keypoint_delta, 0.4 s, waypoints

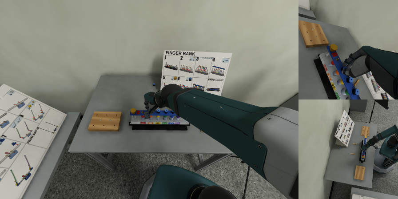R 6 474 331, 0 100 0, -45 0 89, 7, tips 15 34 125, 25 55 126, 7 58 126. Base. Head 22 50. Camera 1428, 0 77 64, 100 0 0

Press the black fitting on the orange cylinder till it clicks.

R500500500497501507503501494t503523491i497491495m499490494 B500500500
